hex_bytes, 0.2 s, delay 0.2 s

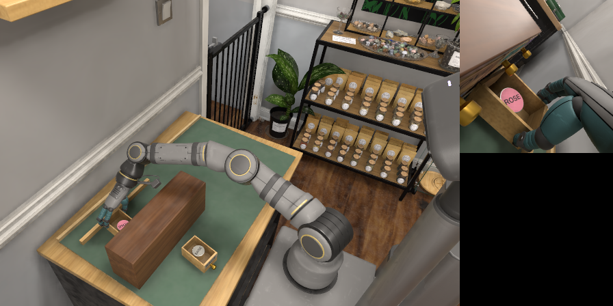R -290 851 612, -15 99 -8, -55 -15 -82, 53, tips 13 8 105, 17 73 105, 4 74 105. Base. Camera 939, 5 68 74, 100 -7 0

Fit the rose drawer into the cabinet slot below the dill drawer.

81C7F77FC7FA85C7D885A800800800800800800800800800800800800
